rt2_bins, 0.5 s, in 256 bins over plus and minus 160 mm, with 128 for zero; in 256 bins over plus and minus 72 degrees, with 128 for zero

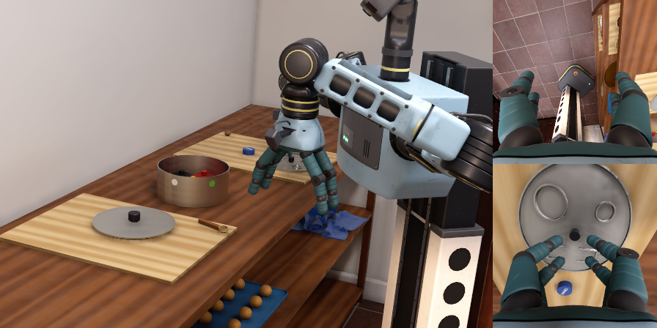R -14 -756 835, 0 0 -100, 60 80 0, 33, tips 19 -25 131, 19 25 131, -19 24 131, -19 -24 131. L 401 348 1107, -1 0 -100, 63 -78 0, 112, tips 19 66 131, 19 -66 131, -19 -66 131, -19 66 131. Base. Camera 854 1457 1536, -30 -90 -30, -95 30 6

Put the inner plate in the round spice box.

0 128 128 117 128 128 128 180 128 128 128 128 128 128 128 128 128 128 128 128 128 128 128 128 128 128 0 128 128 128 128 128 128 128 128 128 128 128 128 128 128 128
